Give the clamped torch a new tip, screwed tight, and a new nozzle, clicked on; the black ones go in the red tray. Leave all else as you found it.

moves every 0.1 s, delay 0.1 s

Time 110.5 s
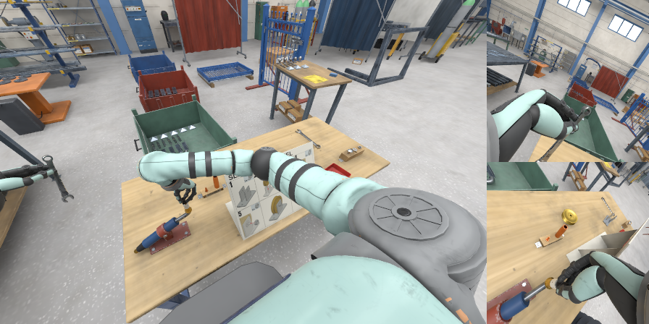C546 R447626325473593475568537563005t513530604i521546605m505549604e517582326 L381576314550531581585499448000t513467604i520456605m505458605e383597201 E471546

R502499499500512501500t500498500i500502500m500503500
R502499498500523500500t500498500i500503500m500503500 Li497515492m498516489
R502499497500536500500t500494499i500508500m500506500e492488502
R502499497500548500500t500495500i500511500
R502499497500552500500i500512500m500503501
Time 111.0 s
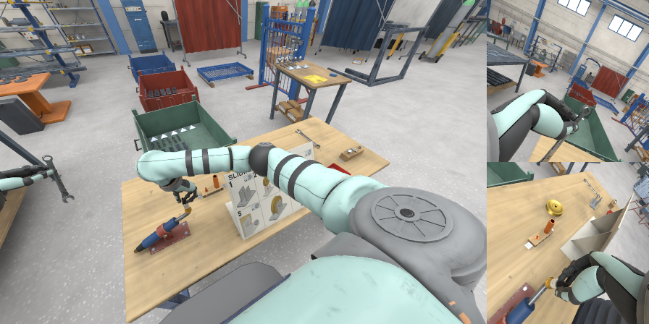C546 R447626325466593486585537536012t513526604i520548605m505553604e515578327 L381575314550531581585499448000t513467604i518456605m505458605e383597201 E471546

R502498497500553500500t500498500i499512501 Lt503471484i497516492
R502498497500554500500i499502501
R501498498500554500500i500498501m501500500
R500498498500553501500e502499501 Li496512494m498517489
R500498498500553501500
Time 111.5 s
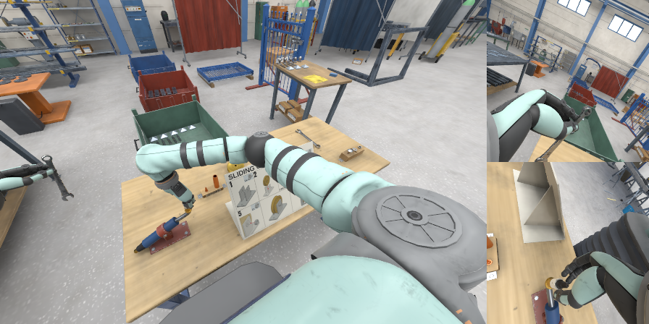C546 R447626324470593523575537445022t513523604i520559606m505556605e513571329 L381575314550531581585499448000t513467604i521457605m506457605e383596201 E471546

R499499498499553500500
R499499499499553500500
R499498500500553500500
R499499500500553500500
R500499500500553500500
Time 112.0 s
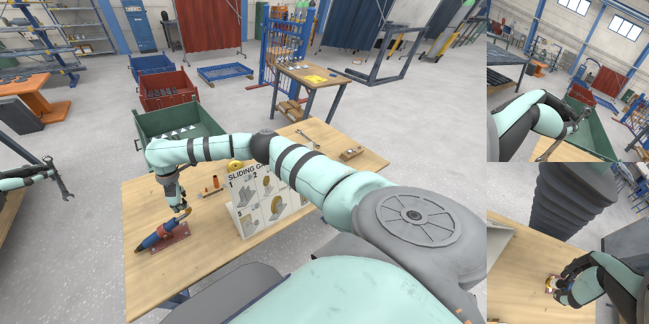C546 R447626324504593537491537408022t513523604i520557606m506556605e516570331 L381576314550531581585499448000t513467604i521457605m505457605e383597201 E471546

R500499500500553500500
R500498501500553501500
R500498502500553501500
R501498502500553500500
R501499502500554500500
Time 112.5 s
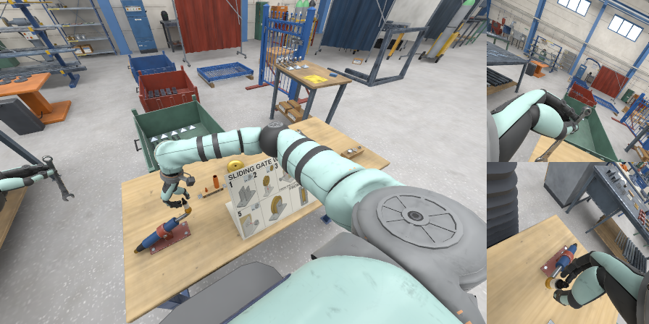C546 R447626324534593516416538460022t513522604i520557606m506556605e522567335 L381576314550531581585499448000t513467604i521457605m505457605e383597201 E471546

R501499502500554500500
R502498502500553500500
R503498501500553500500
R503498501500552500500
R503498501500543501500
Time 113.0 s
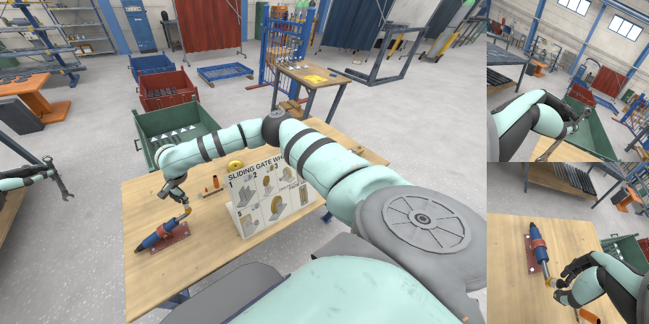C546 R447626325532592479423538552022t513522604i520557606m506556605e523559336 L381576314550531581585499448000t513467604i521457605m505457605e383597201 E471546

R502499500500530501500
R502499500500516500500
hold
hold
Rt500502500i500496499m500497500
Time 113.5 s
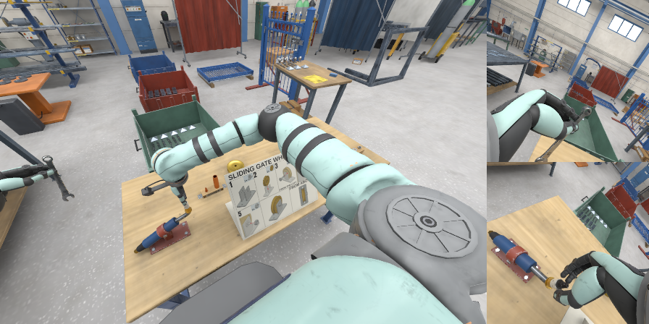C546 R447626325518593467456538582022t513522604i520557606m506556605e520555336 L381576314550531581585499448000t513467604i521457605m505457605e383597201 E471546

Rt500504500i500494499m500495500
Ri500494500m500495500
Rt500503500i500496500m500495500
Rt500503500i500496500m499500500
Rt499503500i500495500
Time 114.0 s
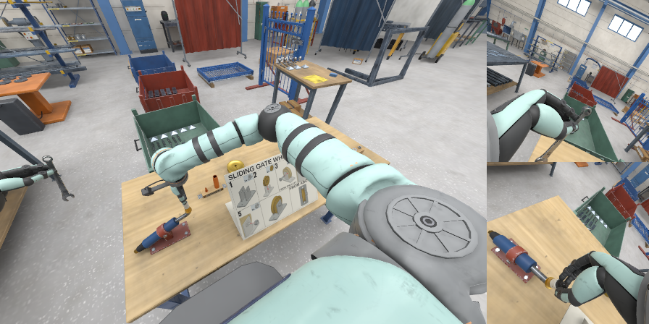C546 R447626325518593467456538581012t513526604i520550605m506552606e520555336 L381576314550531581585499448000t513467604i521457605m505457605e383597201 E471546

Rt499503500i500495500m500500499
Rt500504500i500499500
Rt500502499i499498499m500498499
Rt501505498i499496498m500496499
R502499499500498500500t501506498i499495498m500495498
R501499499500489500500
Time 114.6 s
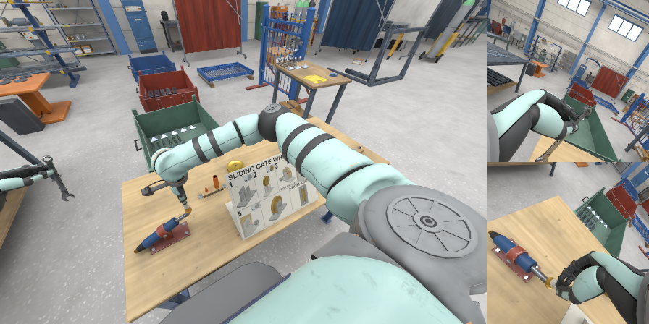C546 R447626325518593467456538581009t513529604i521548606m505552605e520555336 L381576314550531581585499448000t513467604i521457605m505457605e383597201 E471546

R501498498500477500500t501508497
R501498497500462500500t501509497i498495498m500495498
R500498496500451500500t501510497i498494498
R501499497500448500500
R501499497499447501500t500506498
